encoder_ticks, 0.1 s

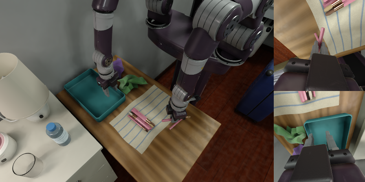R joints -2 49 8 109 0 15 -88, 435 -173 122, 0 0 -100, 100 1 0, 43. L joints -9 26 55 99 1 1 -31, 325 146 75, -1 0 -100, -62 -78 0, 11. Torso joints 811. Base. Camera 706 275 790, -43 -42 -80, -68 73 -2
2021,2602,2135,3285,2047,2219,1047,43,1943,2343,2669,3176,2062,2055,1700,11,811,0,0,2048

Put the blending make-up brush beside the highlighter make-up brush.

2021,2596,2151,3274,2049,2218,1046,43,1899,2388,2608,3177,2055,2066,1654,9,813,0,0,2048
